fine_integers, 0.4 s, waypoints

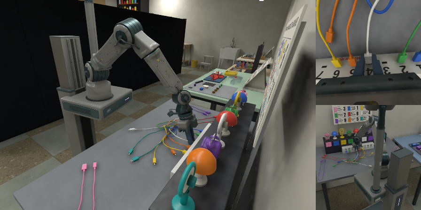R 664 -85 44, 35 -7 -94, 21 98 0, 17. Camera 729 -751 526, -32 85 -42, 93 37 4
66404,-8535,4393,2881,27675,-515,1711

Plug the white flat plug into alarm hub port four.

67833,-8848,4388,2861,27677,-531,1
